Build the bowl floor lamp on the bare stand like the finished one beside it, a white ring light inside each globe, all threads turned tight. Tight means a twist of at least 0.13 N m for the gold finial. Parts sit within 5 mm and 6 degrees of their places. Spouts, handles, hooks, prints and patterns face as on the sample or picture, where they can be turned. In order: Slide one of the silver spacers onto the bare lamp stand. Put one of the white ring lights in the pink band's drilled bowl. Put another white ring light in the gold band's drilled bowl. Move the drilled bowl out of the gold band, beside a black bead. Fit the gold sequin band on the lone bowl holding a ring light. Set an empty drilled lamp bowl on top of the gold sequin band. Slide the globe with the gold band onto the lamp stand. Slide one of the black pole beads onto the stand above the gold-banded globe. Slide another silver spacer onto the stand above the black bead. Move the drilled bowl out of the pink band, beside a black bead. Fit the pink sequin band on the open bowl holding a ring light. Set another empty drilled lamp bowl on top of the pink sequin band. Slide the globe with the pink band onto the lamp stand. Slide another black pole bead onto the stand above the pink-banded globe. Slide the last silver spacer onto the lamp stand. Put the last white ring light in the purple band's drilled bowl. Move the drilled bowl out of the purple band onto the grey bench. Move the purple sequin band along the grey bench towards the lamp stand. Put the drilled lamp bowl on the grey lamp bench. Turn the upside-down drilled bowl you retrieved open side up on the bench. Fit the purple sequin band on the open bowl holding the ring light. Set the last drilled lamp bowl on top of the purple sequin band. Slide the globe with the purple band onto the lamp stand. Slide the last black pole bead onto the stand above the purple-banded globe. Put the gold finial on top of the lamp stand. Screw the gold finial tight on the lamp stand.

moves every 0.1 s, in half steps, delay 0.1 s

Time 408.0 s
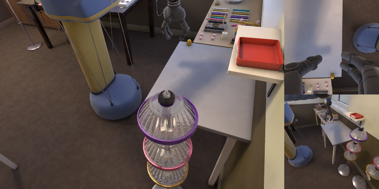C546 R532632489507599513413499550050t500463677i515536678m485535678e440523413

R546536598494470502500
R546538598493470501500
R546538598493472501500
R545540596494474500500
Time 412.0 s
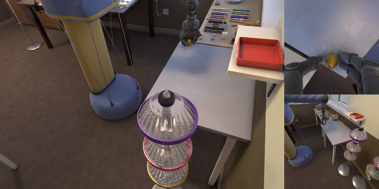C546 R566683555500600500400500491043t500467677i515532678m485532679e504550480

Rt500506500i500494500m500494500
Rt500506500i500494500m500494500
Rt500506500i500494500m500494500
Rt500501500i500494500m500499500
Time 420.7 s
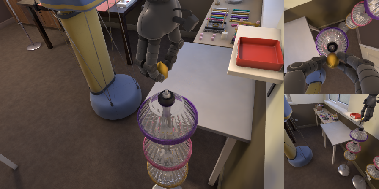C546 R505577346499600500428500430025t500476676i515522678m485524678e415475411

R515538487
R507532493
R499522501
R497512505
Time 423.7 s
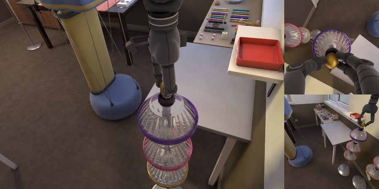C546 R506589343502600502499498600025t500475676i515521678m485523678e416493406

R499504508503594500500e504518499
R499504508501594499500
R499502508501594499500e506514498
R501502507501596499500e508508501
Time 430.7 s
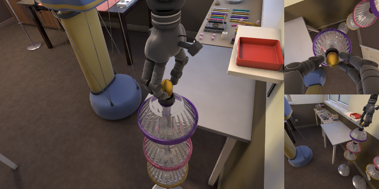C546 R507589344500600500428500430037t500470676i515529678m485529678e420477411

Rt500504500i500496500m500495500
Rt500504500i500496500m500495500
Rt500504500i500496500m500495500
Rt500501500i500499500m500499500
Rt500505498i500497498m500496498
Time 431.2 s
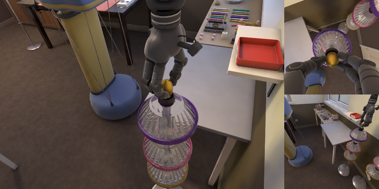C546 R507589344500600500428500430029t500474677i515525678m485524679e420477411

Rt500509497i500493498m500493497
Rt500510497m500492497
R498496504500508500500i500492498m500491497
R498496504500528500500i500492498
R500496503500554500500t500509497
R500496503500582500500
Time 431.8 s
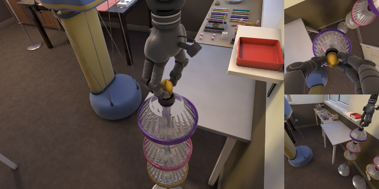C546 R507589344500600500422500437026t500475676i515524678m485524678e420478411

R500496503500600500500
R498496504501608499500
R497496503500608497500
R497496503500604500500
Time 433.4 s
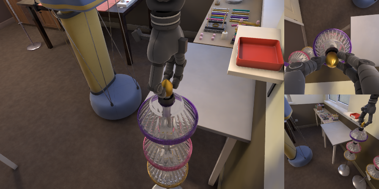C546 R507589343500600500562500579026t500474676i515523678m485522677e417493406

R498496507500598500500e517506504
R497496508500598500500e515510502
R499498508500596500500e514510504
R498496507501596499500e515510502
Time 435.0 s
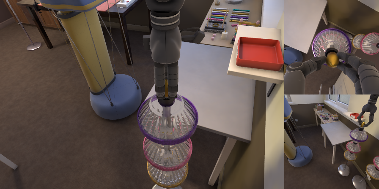C546 R507589344500600500493500400026t500475676i515524678m485523678e417493406

Rt500508497i500494498m500494498
Rt500503499i500498499m500498499
Rt500499500i500501500m500501500
Rt500498500i500502500m500502500
Rt500496500i500503500m500503500
Rt500496500i500504500m500504500
hold
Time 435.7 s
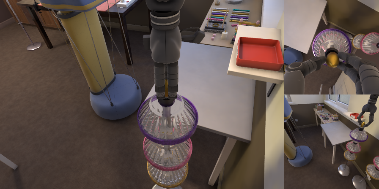C546 R507589344500600500493500400031t500473676i515527678m485526678e417493406

hold
R498496504499498501500t500498500m500502500
R498496504499480501500i500501500e519488510
R498496504500458500500
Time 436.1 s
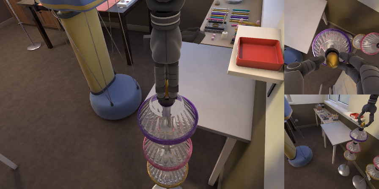C546 R507590344500600500494500400037t500470676i515530678m485529678e417493406

R498494504500430500500e515484511
R496496504500410500500
R497496503500400500500e518486511
R497496503500398500500
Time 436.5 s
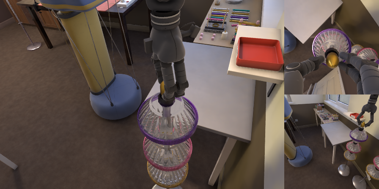C546 R507589344500600500531500405039t500469676i515530678m485530678e417487407

R500494503499402501500
R498496504499410501500
R498496504500412500500
R497496503500404500500
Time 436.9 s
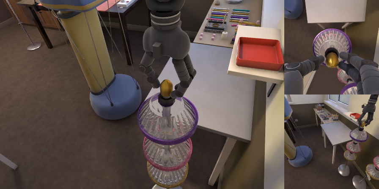C546 R507590344499600500590500457039t500469676i515530678m485530678e419483409

R499496501500396500500
R500496503499392499500e522482513
R500496503499394499500
R497496503499400501500
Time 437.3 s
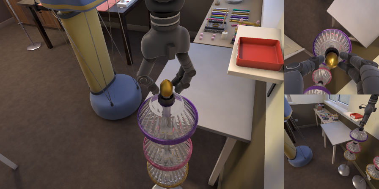C546 R507590343500600500595500530039t500469676i515530678m485530678e420479411

R500496503499402501500
R500496503499402501500
R499496501500402500500
R500496503500404500500
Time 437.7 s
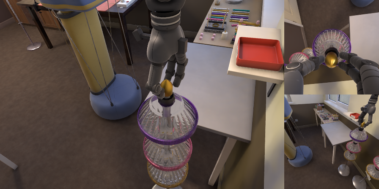C546 R507589343500600500550500586039t500469676i515530678m485530678e421475413

R500496506500404500500
R500496506497404500500
R500496506497402500500
R498496504500402500500
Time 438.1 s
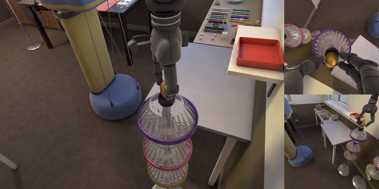C546 R507589343500600500490500599039t500469676i515530678m485530678e421475413

R500496503500402500500
R500498503500402500500
R500496506499404501500
R500496506499402501500
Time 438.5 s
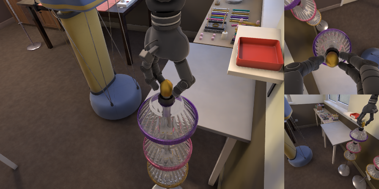C546 R507590343500600500421500561039t500469676i515530678m485530678e421475413

R500496506500402500500
R498496504500402500500
R498496504500402500500
R497496505499404501500
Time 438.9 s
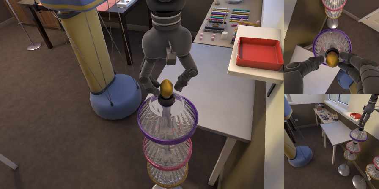C546 R507590343500600500400500494039t500469676i515530678m485530678e422475413

R498496507499414501500e506524495
R500496506500432500500e506530492
R497498503500456500500
hold
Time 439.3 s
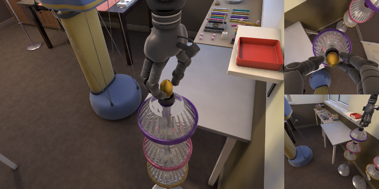C546 R507590344500600500423500437039t500469676i515530678m485530678e420477412

R500494506500496500500
Ri500499500
Rt500504500i500495500m500495500
hold
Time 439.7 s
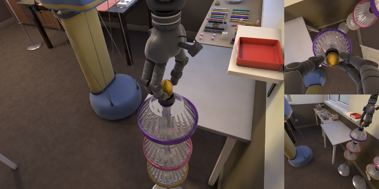C546 R507589344500600500428500430039t500469676i515530678m485530678e421477412

Ri500495500
Rt500504500i500495500m500496500
Ri500499500m500496500
Rt500504501i500501500m500495500
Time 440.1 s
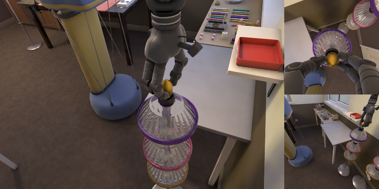C546 R507590343500600500428500430030t500473676i515525678m485525678e421477412

Rt500501500i500498500m500499500
Rt500504498i500494498m500496498
Rt500506498i500492498m500495498
Rt500506498
R498496504500514500500t500507498i500493498m500494498
R498496504500536500500
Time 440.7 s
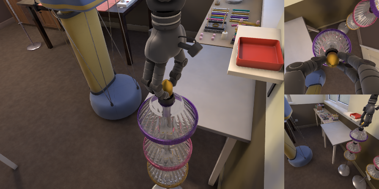C546 R507590343500600500428500430027t500475676i515525678m485524678e421477412

R498496504500564500500
R500496503500588500500
R498496504500602500500i500492498m500493498
R498496504500608500500t500508497i500491498
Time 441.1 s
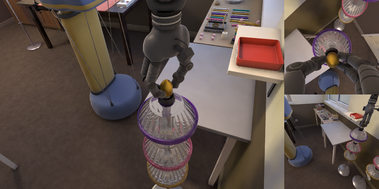C546 R507590343500600500406500467027t500475676i515524678m485524678e420481410

R498498504500606500500t500510497m500492498
R498496504500604500500
R498498504500604500500
R498498504500602500500
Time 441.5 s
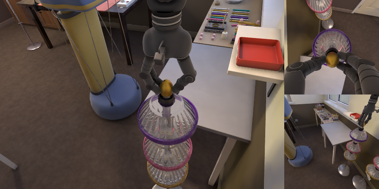C546 R507590343500600500410500543026t500475676i515524678m485523678e419487408

R497498505500602500500
R497498505501602499500
R497498505501600499500e510522499
R497498505500600500500
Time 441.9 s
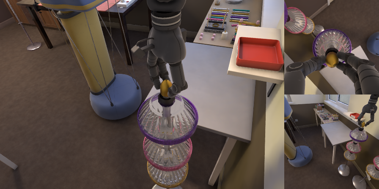C546 R507590343500600500464500593026t500474676i515523678m485523678e417492406

R497498505500598500500e518512503
R497498505500598500500e517508504
R497498505500598500500e517506504
R497498505501598499500
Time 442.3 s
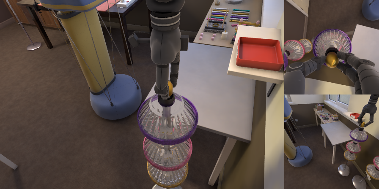C546 R507590343500600500535500594026t500474676i515523678m485523678e417493406

R498498507501596499500e513510502
R498498507500596500500
R498498507500596500500e517508504
R498498507501600499500e514504504
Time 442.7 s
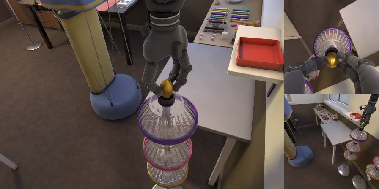C546 R507590343500600500588500548026t500474676i515523678m485523678e417493406

R498498507501598499500
R498498507500596500500e513512502
R499498508500596500500e514506504
R499498508500598500500e514506504
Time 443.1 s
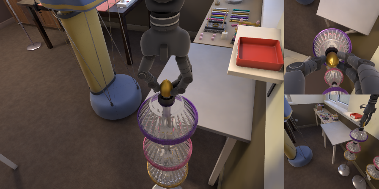C546 R506590343500600500597500477026t500475676i515523678m485523678e417493406

R501498507501598499500e514508504
R501498507501598499500
R501498507500596500500e517510504
R500498506500596500500e514506504
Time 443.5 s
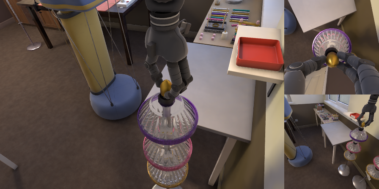C546 R507590343500600500558500418026t500475676i515524678m485523678e417493406

R500498506500584500500
R500498506500566500500e514510504
R500498506499542499500
hold
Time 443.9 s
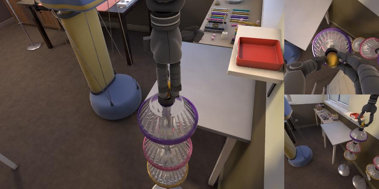C546 R507590344500600500501500400026t500475676i515524678m485523678e417493406

R500498506500502500500
hold
Rt500509497m500493498
Rt500504499i500496499m500497499
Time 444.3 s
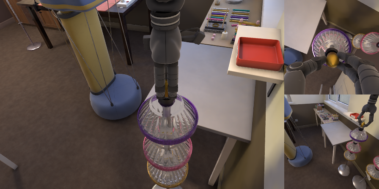C546 R507590344500600500493500400026t500475676i515524678m485524678e417493406

Rt500499500i500501500m500501500
Rt500498500i500502500m500502500
Rt500497500i500503500m500503500
Rt500496500i500503500m500503500
Rt500495500i500505500m500505500
hold
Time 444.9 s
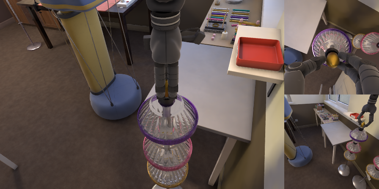C546 R507590344500600500493500400033t500472676i515527678m485527678e417493406

Ri500502500
Rm500501500
hold
R498496504500484500500e519494507
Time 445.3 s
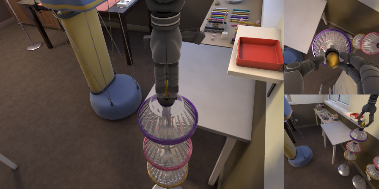C546 R507590344500600500493500400040t500468676i515531678m485531678e417493406

R498496504500462500500e521482511
R497494503500436500500
R497496503499414501500
R498496504497402500500e518484508
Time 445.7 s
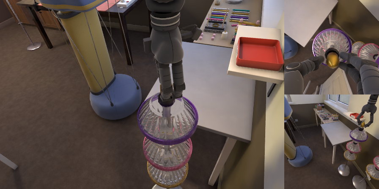C546 R507590344500600500527500404040t500468676i515531678m485531678e417489407

R498496504500398500500
R497494503500400500500
R497496503500408500500
R497496503500412500500
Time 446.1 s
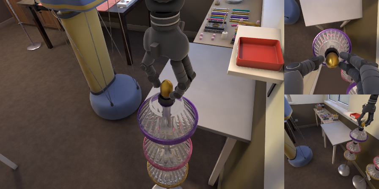C546 R507590344500600500585500447040t500468676i515531678m485531678e418485408

R499496501499406501500
R500496503499396501500
R501496504499394499500e522482513
R498496504499394499500
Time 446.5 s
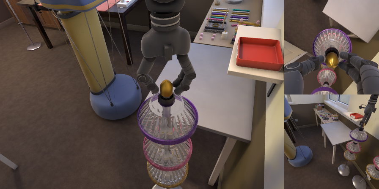C546 R507590343500600500599500516040t500468676i515531678m485531678e419481410

R497494503499398501500
R499494501499400501500
R500496503500402500500
R500498503500402500500
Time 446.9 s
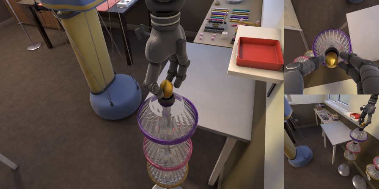C546 R507590343500600500560500580040t500468676i515531678m485531678e421475413

R500498503499404501500
R500496503499402501500
R500496506500402500500
R500496506500404500500
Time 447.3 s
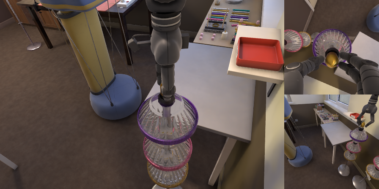C546 R507590343500600500493500600040t500468676i515531678m485531678e422475413

R498496504499404499500
R500496503499404499500
R498496504499404501500
R500496506499402501500
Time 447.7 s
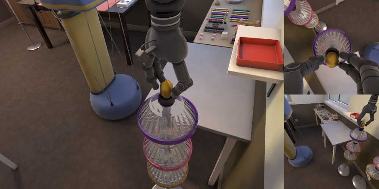C546 R507590343500600500429500571040t500468676i515531678m485531678e421475413

R500496506499402501500
R500496506500404500500
R500496506500402500500
R498496504500402500500
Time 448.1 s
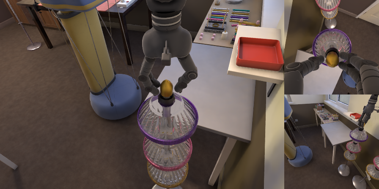C546 R507590343500600500400500506040t500468676i515531678m485531678e421475413

R498496504499404501500
R497496505499410501500e510520496
R498496507500428500500e506528492
R498498504500452500500e509530492
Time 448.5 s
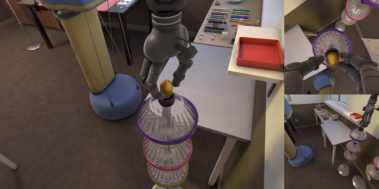C546 R507590344500600500418500443040t500468676i515531678m485531678e421476413

R498498504500476500500
R498496504
hold
Rt500504500i500494499m500495500
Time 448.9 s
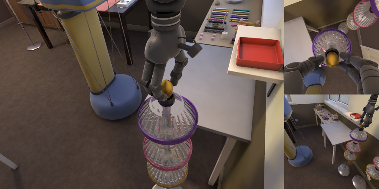C546 R507590344500600500429500430040t500468676i515531678m485531678e420478411

hold
Rt500504500i500494500m500495500
Rt500504500i500495500m500495500
Rt500504500i500501500m500495500
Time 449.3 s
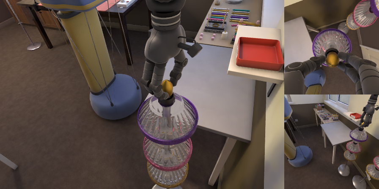C546 R507590344500600500428500430031t500472676i515526678m485526678e420478411

Rt500501500i500501500m500495500
Rt500501500i500498500m500499500
Rt500505498i500494498m500496498
hold
Rt500507498i500494498m500495498
R500496503500510500500
R500494503500530500500i500494499m500495499e510532494
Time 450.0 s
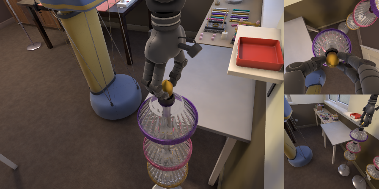C546 R507590344500600500428500431027t500474676i515525678m485524678e420478411

R500496503500556500500t500507498
R500496503500584500500t500508498i500493498m500493498
R498496504500600500500t500509497i500492498m500492498
R498496504500606500500
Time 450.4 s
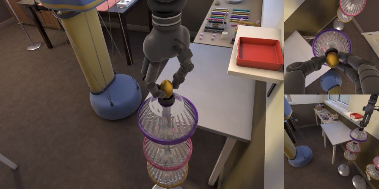C546 R507590343500600500404500472027t500475676i515524678m485524678e420482410

R497496503501604499500
R497496503500602497500
R497496503500602500500e511530498
R498496504500602500500
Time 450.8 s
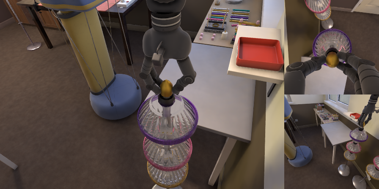C546 R507590343501600500411501546026t500475676i515524678m485523678e418488407

R498496504500602500500
R497496505500600500500
R496496504500598500500e516524500
R497496505501598499500e517516501
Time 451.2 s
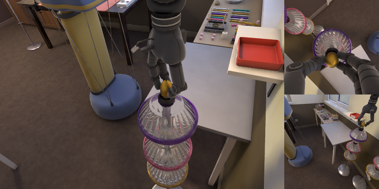C546 R507590343500600500466500594026t500474676i515523678m485522678e417492406

R497496505501598499500e517506504
R497496505500598500500
R497496505500598500500e515510502
R495496507500598500500e515508502
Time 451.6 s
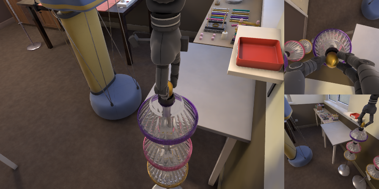C546 R507590343500600500537500593026t500474676i515523678m485522678e417493406

R495496507500596500500e514506504
R497496508501596499500e515508502
R497496508501598499500e515510502
R498496507500598500500e517510504
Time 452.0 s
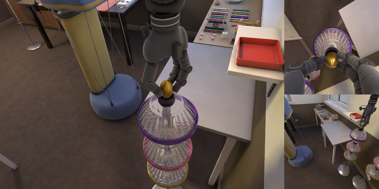C546 R507590343500600500589500546026t500474676i515523678m485522678e417493406

R498496507500598500500e517510504
R499496508500596500500e514510504
R499496508501598499500e515510502
R499496508501598499500e515510502
